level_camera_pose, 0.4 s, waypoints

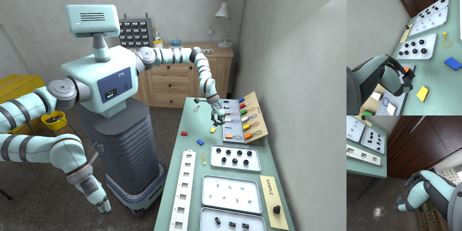R -237 525 248, 0 100 0, 64 0 -77, 16, tips 14 19 91, 14 60 92, 5 36 62. L 191 612 691, -4 100 -6, -65 2 76, 5, tips 15 -26 90, 15 -50 92, 5 -37 57. Base. Camera 688, -4 62 79, 100 6 0
R441631312500600500564500423016t500500500i500500500m500500500 L548653423496600494435502576005t500500500i500500500m500500500 B500500500

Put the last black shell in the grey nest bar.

R441631312500600500564500423017 L560654427489599495474502597002t500498499i500503499
